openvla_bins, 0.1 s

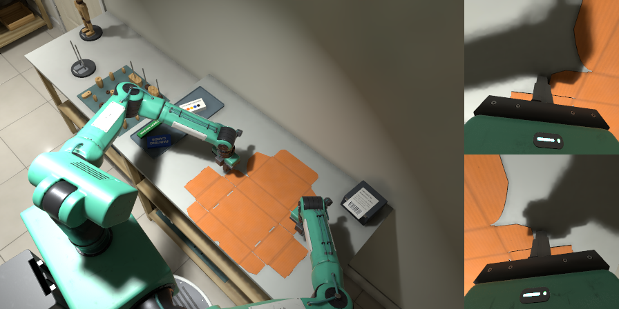R 261 289 1450, 0 56 83, 72 58 -39, 0. L -25 55 1603, -1 54 84, 72 59 -37, 0. Base. Camera 1380, 0 -55 -83

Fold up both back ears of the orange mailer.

128 126 128 128 128 128 0 129 127 127 128 128 128 0 128 128 128
